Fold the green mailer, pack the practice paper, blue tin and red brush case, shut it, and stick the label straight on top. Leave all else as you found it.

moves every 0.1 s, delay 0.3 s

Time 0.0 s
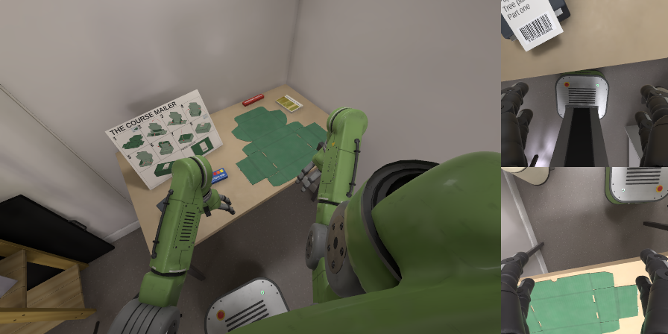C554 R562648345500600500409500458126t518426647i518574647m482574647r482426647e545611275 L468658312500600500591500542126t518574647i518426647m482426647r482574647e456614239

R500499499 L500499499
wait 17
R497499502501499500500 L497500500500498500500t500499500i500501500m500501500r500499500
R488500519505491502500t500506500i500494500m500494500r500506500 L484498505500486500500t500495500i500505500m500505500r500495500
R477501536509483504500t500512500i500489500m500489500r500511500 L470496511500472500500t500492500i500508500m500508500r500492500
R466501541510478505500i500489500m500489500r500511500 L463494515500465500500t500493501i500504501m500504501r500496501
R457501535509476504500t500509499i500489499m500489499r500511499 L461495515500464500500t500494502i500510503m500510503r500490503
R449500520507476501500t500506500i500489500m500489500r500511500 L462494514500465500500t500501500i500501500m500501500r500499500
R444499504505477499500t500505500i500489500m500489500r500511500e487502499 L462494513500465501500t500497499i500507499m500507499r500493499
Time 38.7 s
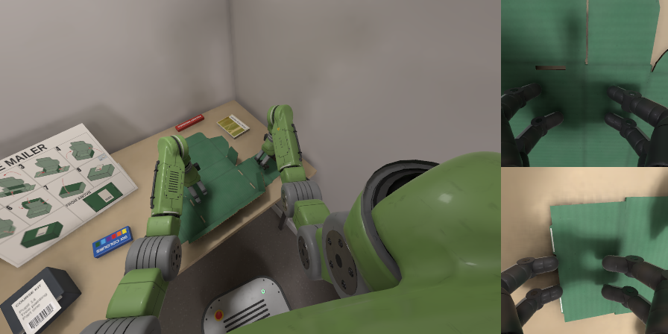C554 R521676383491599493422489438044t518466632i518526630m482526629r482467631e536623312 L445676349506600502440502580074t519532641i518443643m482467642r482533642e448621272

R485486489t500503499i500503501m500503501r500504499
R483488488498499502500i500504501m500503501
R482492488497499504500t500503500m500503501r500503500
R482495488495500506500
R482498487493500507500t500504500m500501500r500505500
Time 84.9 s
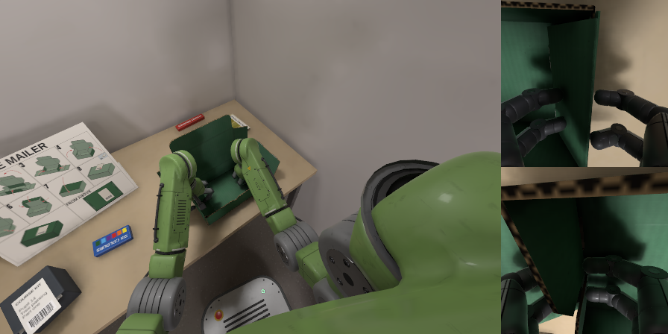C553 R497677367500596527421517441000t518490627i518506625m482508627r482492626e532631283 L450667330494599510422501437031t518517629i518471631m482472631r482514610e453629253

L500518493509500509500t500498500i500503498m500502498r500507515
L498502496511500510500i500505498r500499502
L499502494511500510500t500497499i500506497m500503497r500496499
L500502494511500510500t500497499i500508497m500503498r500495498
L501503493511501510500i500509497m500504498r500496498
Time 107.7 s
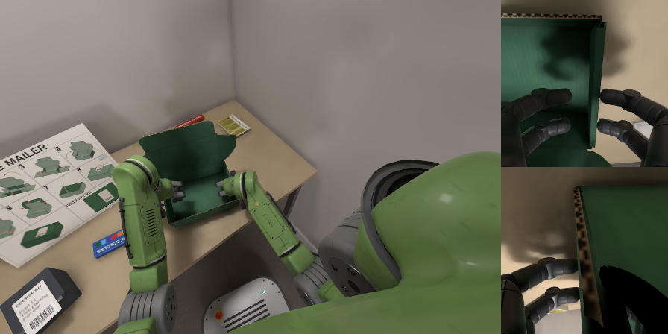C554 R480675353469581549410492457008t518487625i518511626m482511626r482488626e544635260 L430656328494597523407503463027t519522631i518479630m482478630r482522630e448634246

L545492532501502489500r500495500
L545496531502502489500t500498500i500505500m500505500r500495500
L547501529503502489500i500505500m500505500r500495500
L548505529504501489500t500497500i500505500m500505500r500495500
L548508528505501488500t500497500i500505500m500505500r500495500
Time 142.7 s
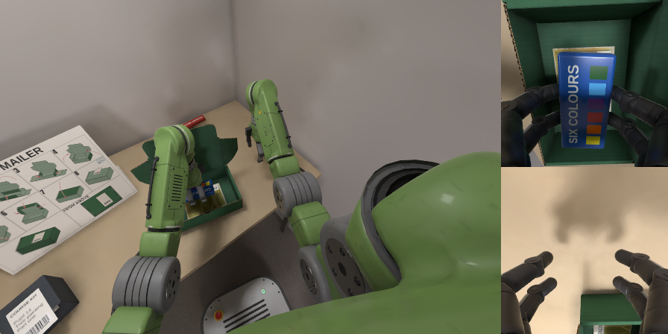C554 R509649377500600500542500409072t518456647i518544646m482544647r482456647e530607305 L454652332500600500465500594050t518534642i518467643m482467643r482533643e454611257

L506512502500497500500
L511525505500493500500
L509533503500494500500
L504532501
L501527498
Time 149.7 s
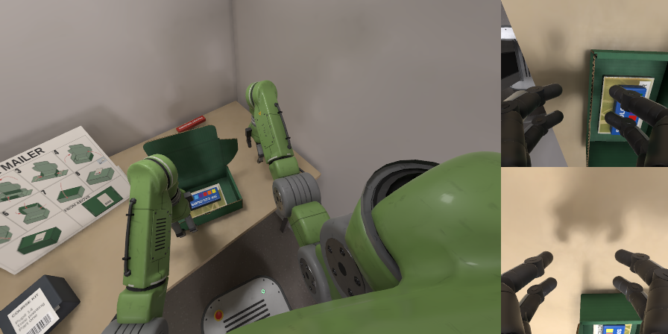C554 R509650377500600499542500409072t518456647i518544646m482544647r482456647e530608306 L451648303500600502458498591054t518536642i518466642m482466642r482534642e453614232

L498500487
Lt500498499i500501500m500501500r500499500
Lt500498503i500506499m500506499r500494499
Lt500501502i500501500m500499500r500501500
Lt500500498i500499500m500499500r500501500
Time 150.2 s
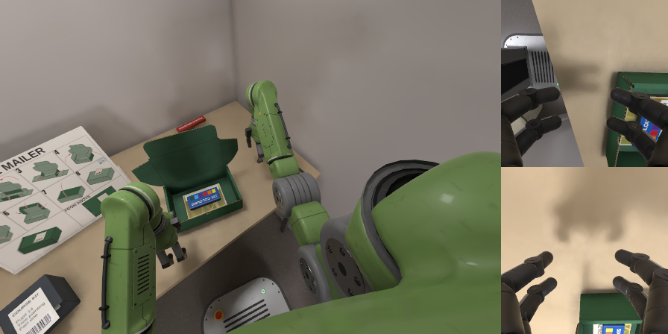C554 R509650378500600500542500409072t518456647i518544646m482544647r482456647e530608307 L447648287500600501458499591054t518535635i518466634m482466634r482534634e453613215

L500500497
L500500497
hold
hold
hold
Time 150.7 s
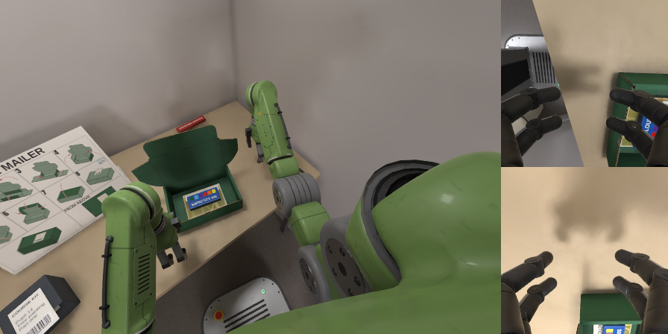C554 R509650377500600500542500409072t518456647i518544646m482544647r482456647e530608306 L447648287500600500458500591052t518534634i518466634m482466634r482534634e453612215

B507498505
B519495513
L500500501 B533491522
B543489528
B549488532
L499501503499500500500 B549488532
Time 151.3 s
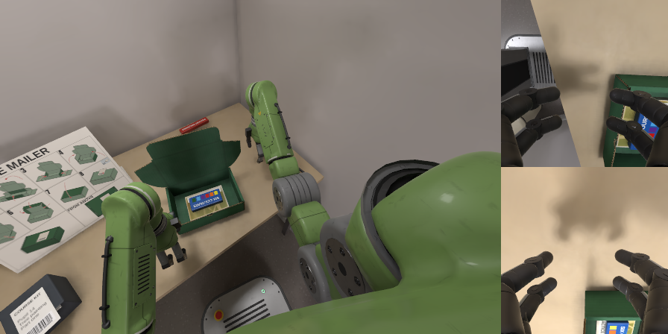C553 R508649379500600500542501409072t518456647i518544646m482544647r482456647e530608307 L447648288500600501458499591053t518534634i518466634m482466634r482534634e453613216

B544489529
B534492523
B521495515
B508496507
B503490506
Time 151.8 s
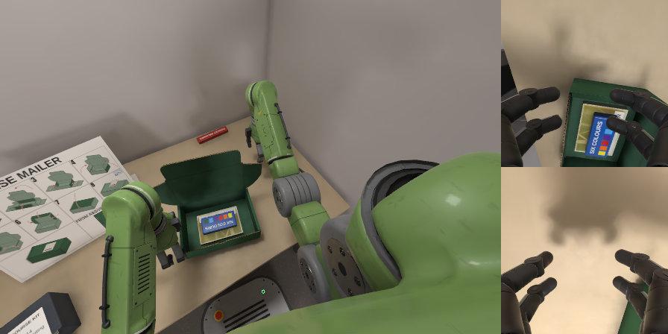C554 R509651376500600499542499409072t518456647i518544646m482544647r482456647e531608302 L447648286500600499458501591053t518534634i518466634m482466634r482534634e454612211

B505478511
B509464519
B513453525
B515446528
B516444529
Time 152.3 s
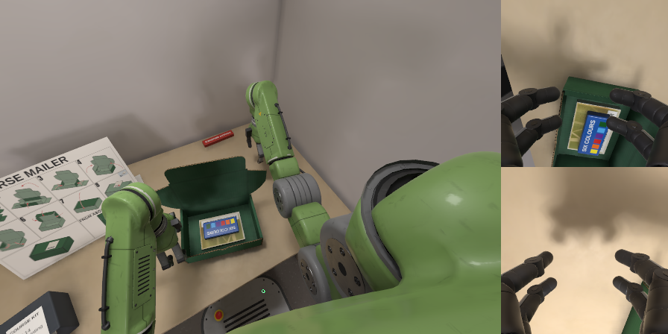C553 R510649378500600500542500409072t518456647i518544646m482544647r482456647e531608308 L448648288500600501458499591053t518534634i518466634m482466634r482534634e454612216

B514447528
B512455524
B509466519
B506480511
hold
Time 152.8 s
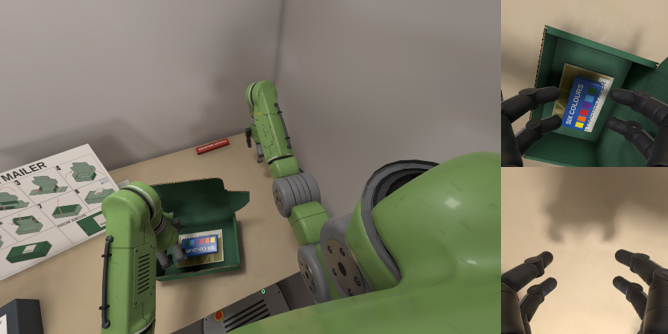C554 R508650377499600499542499409072t518456647i518544646m482544647r482456647e527608303 L447648286500600500458500591053t518534634i518466634m482466634r482534634e450612212

hold
hold
hold
hold
hold
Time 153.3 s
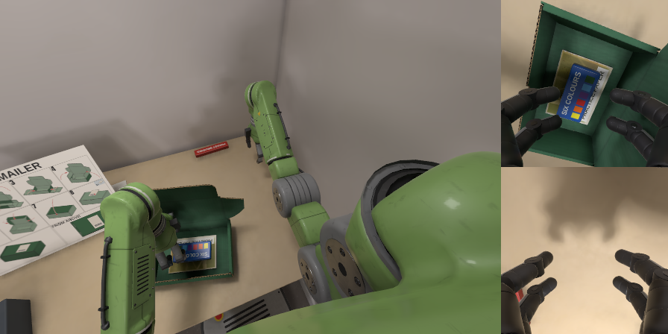C554 R508650377500600500542500409072t518456647i518544646m482544647r482456647e530608306 L447648286500600500458500591053t518534634i518466634m482466634r482534634e454612214

hold
hold
hold
R484500508502500501500
R468502518504500501500
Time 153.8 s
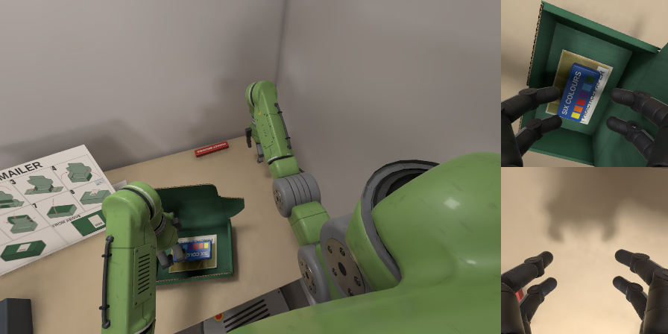C554 R509650377500600499542500409072t518456647i518544646m482544647r482456647e529608306 L447648287500600500458500591053t518534634i518466634m482466634r482534634e453612214

R461504523505501502500
R461504523505501502500
R461503522505500502500
R460502521506500503500
R461503521506501503500
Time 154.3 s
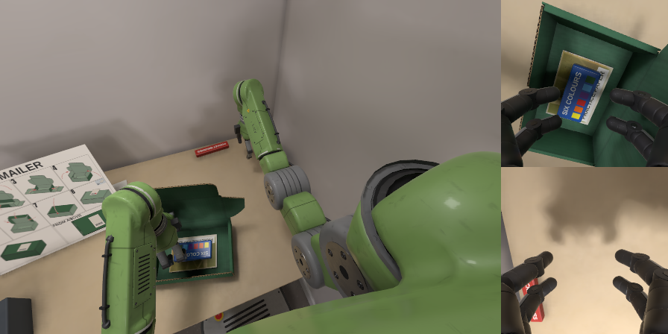C554 R496651385498600504541504409072t518456647i518544646m482544646r482456647e525608312 L447648287500600500458500591053t518534634i518466634m482466634r482534634e454612215

R461503522506501503500
R461503523506500502500
R463503521505500502500
R476501512504500502500
R491499504
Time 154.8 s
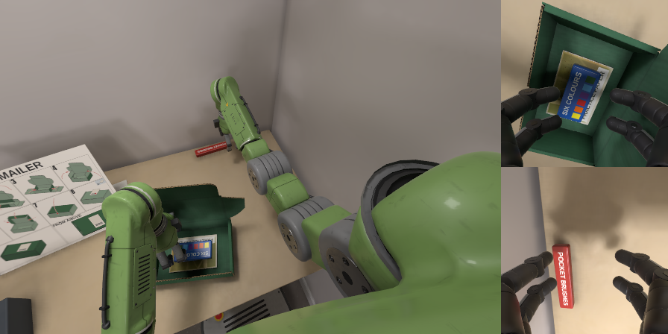C554 R476653397495599512540513409072t518456647i518544646m482544646r482456647e514605321 L447648287500600500458500591053t518534634i518466634m482466634r482534634e454612215

hold
hold
hold
hold
R501501500
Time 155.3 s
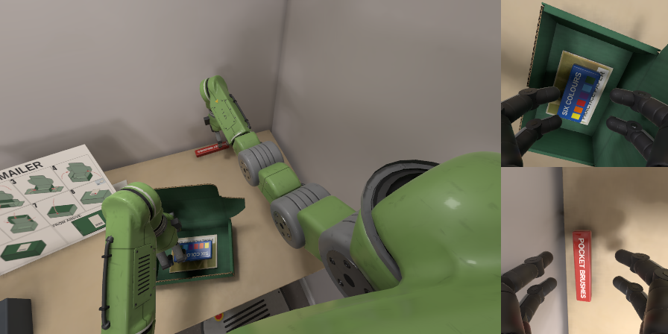C554 R468654402493599516540517410072t518456647i518544646m482544646r482456647e509600324 L447648286500600500458500591053t518534634i518466634m482466634r482534634e454612214

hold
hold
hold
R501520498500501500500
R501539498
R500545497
